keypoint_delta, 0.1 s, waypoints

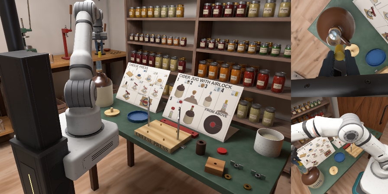R -311 207 1424, 0 100 -1, 100 0 10, 20. Base. Camera 1378, 0 36 93, 100 0 0

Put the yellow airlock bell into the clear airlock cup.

R495500504505501502491501501 B500500500
